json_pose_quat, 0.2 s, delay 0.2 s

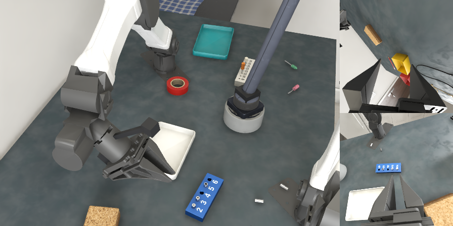R 300 121 106, -46 56 -69, 77 63 0, 17. L 324 354 129, 54 -44 -72, 1 86 -51, 75. Camera 534 513 709, -37 -62 -69, -86 52 0
{"right": {"position": [0.300, 0.121, 0.106], "rotation": [0.357, -0.394, -0.830, -0.167], "gripper": 0.017}, "left": {"position": [0.324, 0.354, 0.129], "rotation": [0.271, -0.068, 0.926, -0.256], "gripper": 0.075}}

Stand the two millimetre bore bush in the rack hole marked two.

{"right": {"position": [0.299, 0.120, 0.107], "rotation": [0.358, -0.391, -0.832, -0.166]}}
